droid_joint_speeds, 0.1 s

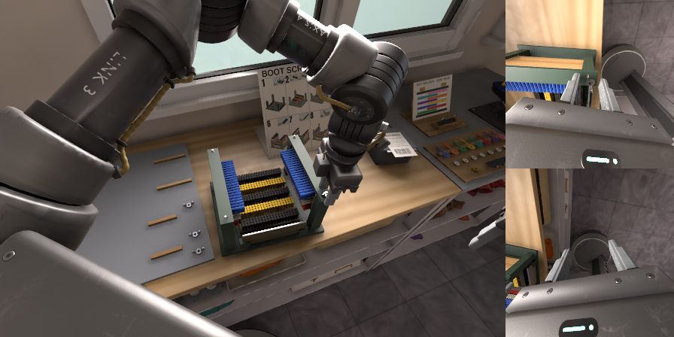R joints 124 46 -119 129 -72 15 16, 421 -306 225, 0 0 -100, -44 -90 0, 68. L joints 114 -4 -118 96 -58 22 -53, 481 -7 180, -1 0 -100, -89 -45 1, 36. Torso joints 738. Base. Camera 122 29 631, 61 25 -76, 38 -93 0

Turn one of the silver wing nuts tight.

[0.01, -0.01, 0.01, 0.02, 0.00, 0.00, 0.03, 0.38, 0.00, 0.23, 0.07, 0.34, -0.08, -0.19, 0.49, 0.67, 0.000, 0.000, 0.000, 0.00]
